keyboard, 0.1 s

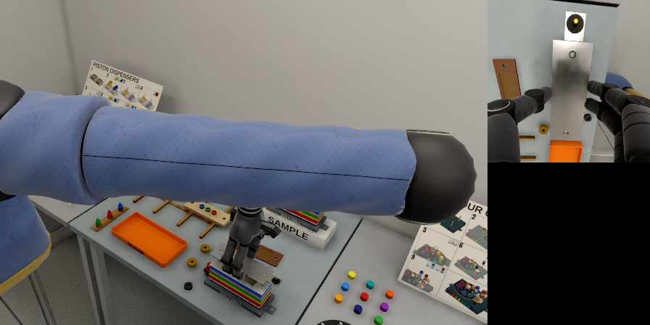R 60 821 738, 0 100 -3, -53 -3 -84, 50, tips 0 -36 176, 15 37 178, -15 36 178. Base. Camera 948, 4 56 83, 100 -7 0

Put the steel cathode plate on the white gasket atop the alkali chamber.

> f1 x15
